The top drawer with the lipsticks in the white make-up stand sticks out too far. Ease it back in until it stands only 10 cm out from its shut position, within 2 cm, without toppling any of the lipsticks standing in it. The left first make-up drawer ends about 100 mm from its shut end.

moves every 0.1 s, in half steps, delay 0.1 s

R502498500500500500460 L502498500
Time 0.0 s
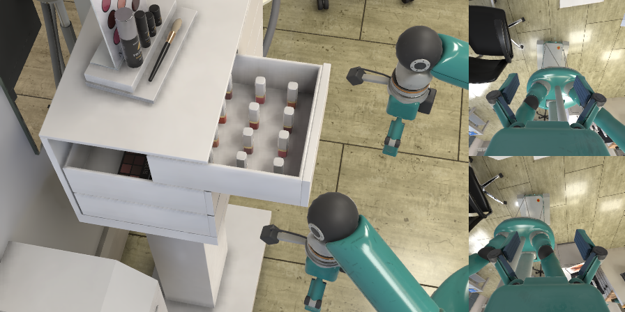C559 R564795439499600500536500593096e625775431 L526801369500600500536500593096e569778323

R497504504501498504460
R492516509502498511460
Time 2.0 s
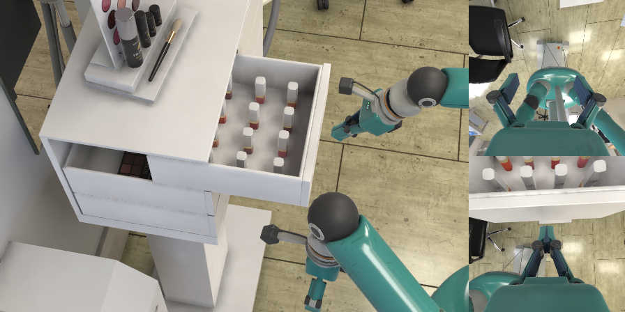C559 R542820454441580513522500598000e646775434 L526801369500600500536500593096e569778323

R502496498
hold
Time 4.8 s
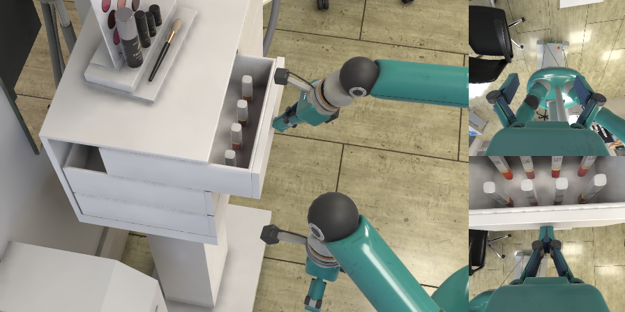C559 R512819461442580513522500598000e616779438 L526801369500600500536500593096e569778323

hold
hold
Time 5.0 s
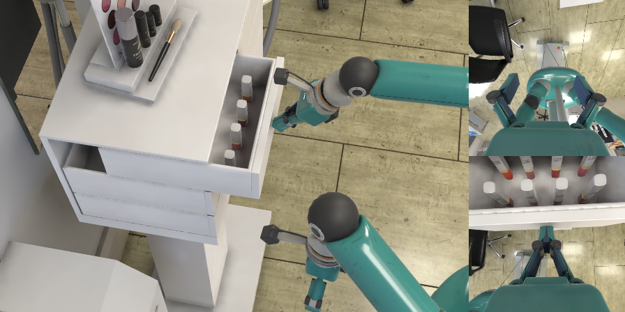C559 R512819461442580513522500598000e616780438 L526801369500600500536500593096e569778323

R517494497
R536488492500500500540
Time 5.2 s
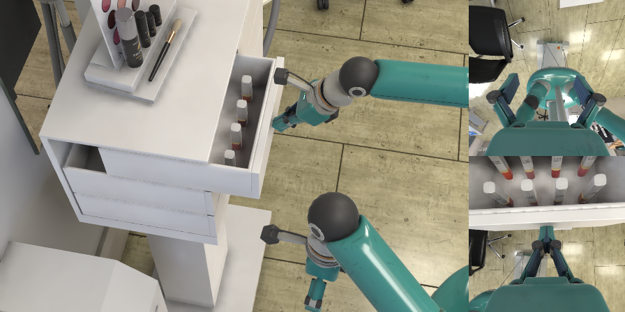C559 R512819461442580513522500598000e616780438 L526801369500600500536500593096e569778323

R559482487500500500540
R576478484500500500540
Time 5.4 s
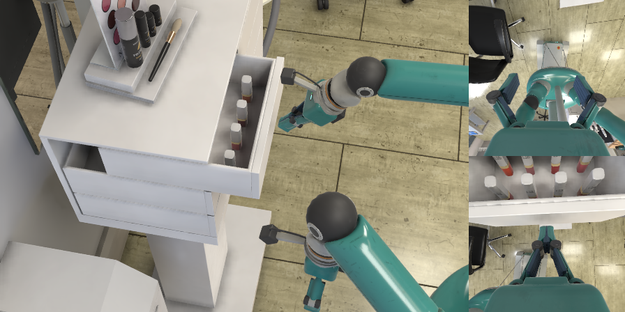C559 R517818460441580513522500598000e620778437 L525801369500600500536500593096e569778323

R580476483500500500540
R574478484500500500540
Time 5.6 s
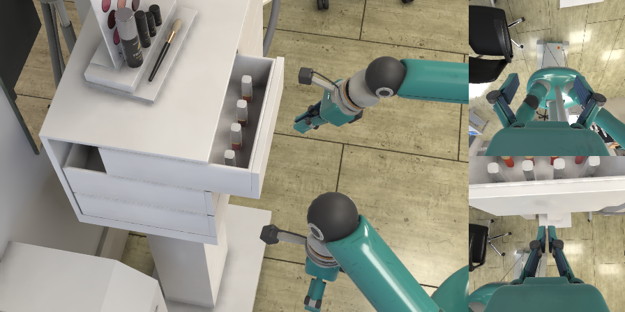C559 R527815458441580514522500598016e632776436 L526801369500600500536500593096e569778323

R557484487500500500540
R538490492500500498540
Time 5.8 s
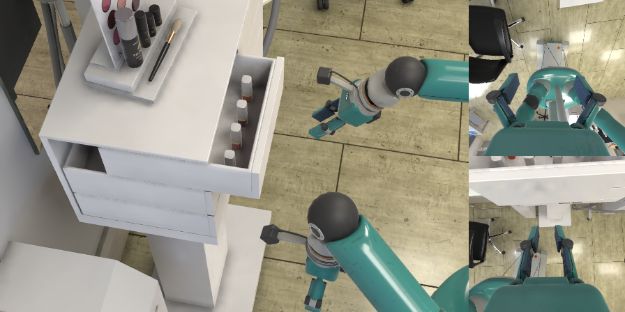C559 R533814456441579514522500598036e636775435 L526801369500600500536500593096e569778323

R519494497498498498540
R506496499498498500538
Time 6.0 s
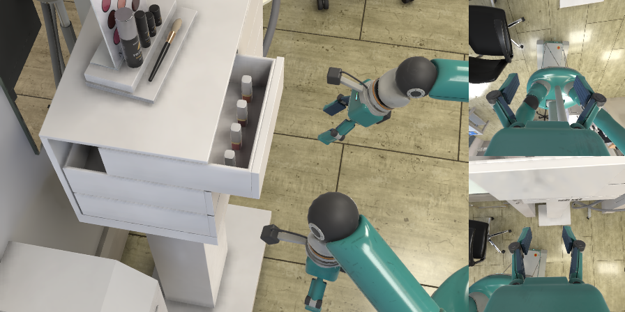C559 R536813456441580513522500598072e640775434 L526801369500600500536500593096e569778323

R502498500500500500500
hold
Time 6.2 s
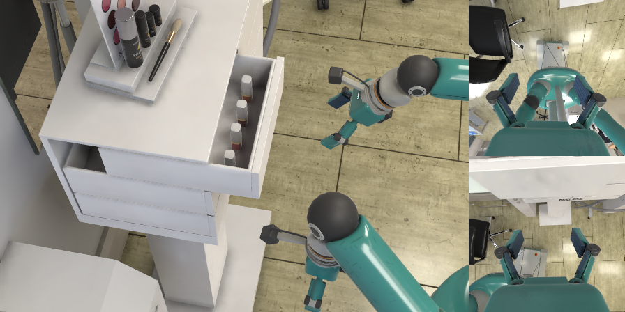C559 R536813456441580513521500598092e640775434 L526801369500600500536500593096e569778323

hold
hold
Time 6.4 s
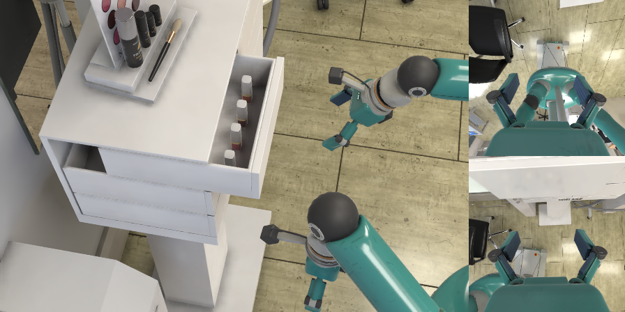C559 R536813456441580513522500598096e641775434 L526801369500600500536500593096e569778323

hold
hold
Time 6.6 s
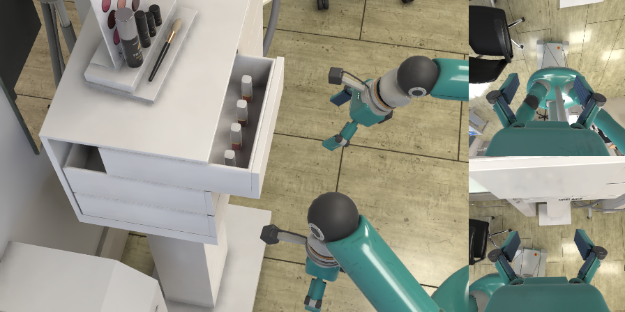C559 R536813456441580513522500598096e641775434 L526801369500600500536500593096e569778323

hold
hold
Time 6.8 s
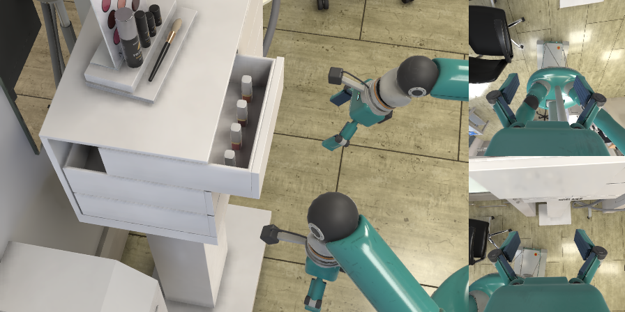C559 R536813456441580513522500598096e640775434 L526801369500600500536500593096e569778323

hold
hold
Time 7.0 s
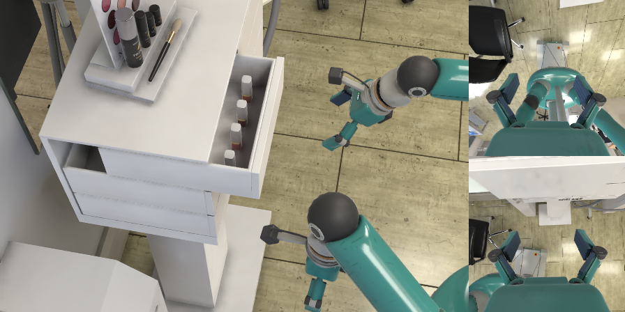C559 R536813456441580513522500598096e640775434 L526801369500600500536500593096e569778323

hold
hold
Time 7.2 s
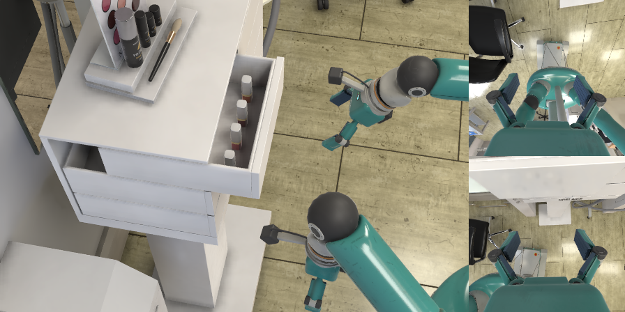C559 R536813456441580513522500598096e640775434 L526801369500600500536500593096e569778323

hold
hold
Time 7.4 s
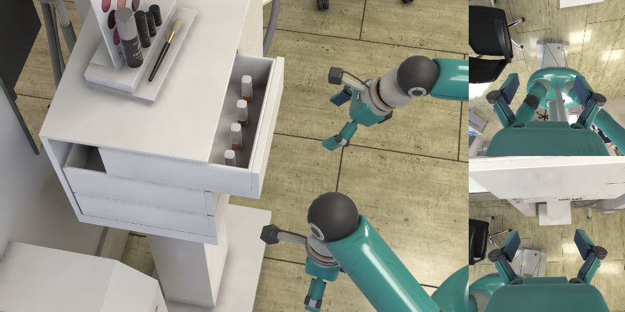C559 R536813456441580513522500598096e640775434 L526801369500600500536500593096e569778323

hold
hold
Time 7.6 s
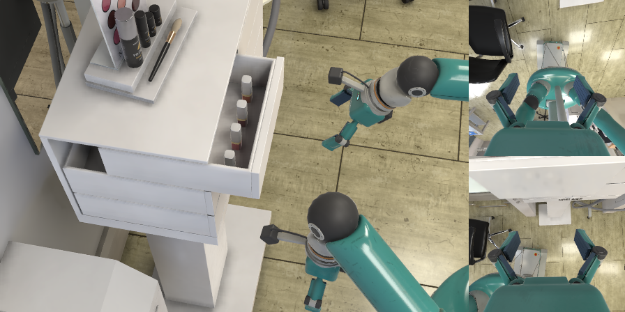C559 R536813456441580513522500598096e640775434 L526801369500600500536500593096e569778323

hold
hold
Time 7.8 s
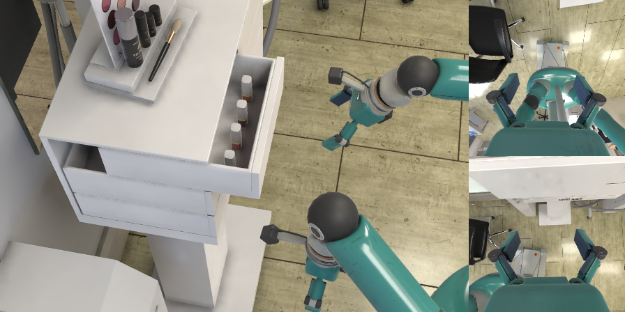C559 R536813456441580513522500598096e640775434 L526801369500600500536500593096e569778323

done
